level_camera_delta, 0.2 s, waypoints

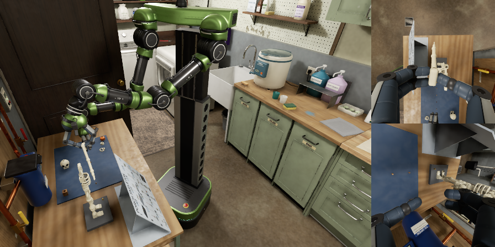R -555 832 941, 27 74 -62, 51 -66 -56, 39, tips 0 -29 130, 12 28 130, -12 28 131. L -407 576 675, 20 95 -25, -91 9 -41, 8, tips 0 13 129, 12 -12 130, -12 -13 130. Base. Camera 1069, 1 55 83, 100 -2 0

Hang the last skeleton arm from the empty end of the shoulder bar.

R500500500t500500500i500500500m500501500 L460493478508489514492t500489494i500512493m500510494 B500500500
